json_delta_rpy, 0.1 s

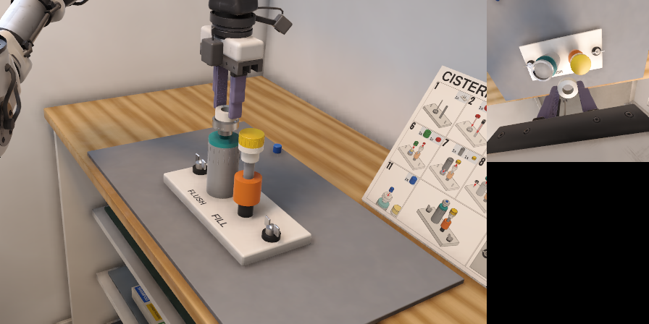R 627 -40 231, 0 -1 -100, 3 -100 1, 35. Base. Camera 161 -782 595, 50 73 -47, 84 -53 7

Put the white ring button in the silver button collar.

{"arm": {"position": {"x": 6.8, "y": 12.9, "z": -3.9}, "rotation": {"roll": 0.2, "pitch": 0.1, "yaw": 0.5}, "grip": 0.30}}
